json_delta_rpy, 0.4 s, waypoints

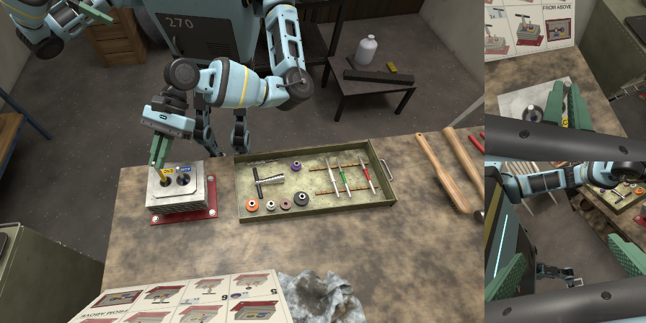R 312 -99 382, -11 83 -55, 99 2 -16, 110. L 639 92 200, 79 -15 -59, -18 -98 0, 8. Base. Camera 913 393 720, -51 -17 -84, -24 97 -5

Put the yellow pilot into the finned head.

{"right": {"position": {"x": -0.2, "y": 0.1, "z": 0.1}}, "left": {"position": {"x": -1.8, "y": -0.6, "z": -34.7}, "rotation": {"roll": 0.2, "pitch": 0.3, "yaw": 0.0}, "grip": 0.00}, "base": {"forward": 0.1, "left": 0.1, "turn_left": 0.0}}
